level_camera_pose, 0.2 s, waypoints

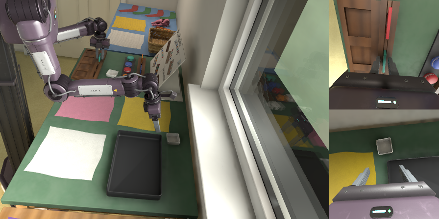R 91 752 864, 30 96 0, 0 0 -100, 85. L -285 802 1484, 0 100 0, 100 0 1, 22. Base. Camera 846, 10 61 78, 99 -16 0
R523688466530596500500500400085 L429700621500600500600500501022 B500500500

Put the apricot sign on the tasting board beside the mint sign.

L429699621
